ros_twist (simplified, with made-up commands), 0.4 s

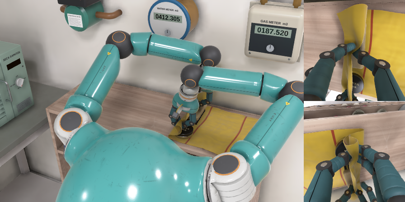R 386 34 56, 20 25 -95, -2 97 25, 0, tips 0 -8 146, 12 4 148, -12 4 147. L 519 22 68, 22 23 -95, 2 -97 -23, 7, tips 0 4 146, 12 -6 149, -12 -33 146. Base. Camera -571 -391 789, 74 42 -52, 47 -88 -3

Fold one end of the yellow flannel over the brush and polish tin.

right_twist: {linear: {x: 0.001, y: -0.035, z: -0.014}, angular: {x: 0.01, y: -0.01, z: 0.00}}
right_gripper: {position: 0.000}
right_thumb: {thumb_x: 0.000, thumb_y: 0.000, thumb_z: 0.000}
right_index: {index_x: 0.000, index_y: 0.000, index_z: 0.000}
right_middle: {middle_x: 0.000, middle_y: 0.000, middle_z: 0.000}
left_twist: {linear: {x: 0.001, y: -0.039, z: -0.012}, angular: {x: 0.01, y: 0.00, z: 0.00}}
left_gripper: {position: 0.000}
left_thumb: {thumb_x: 0.000, thumb_y: 0.000, thumb_z: 0.000}
left_index: {index_x: 0.000, index_y: 0.000, index_z: 0.000}
left_middle: {middle_x: 0.000, middle_y: 0.000, middle_z: 0.000}
cmd_vel: {linear: {x: 0.000, y: 0.000}, angular: {z: 0.000}}
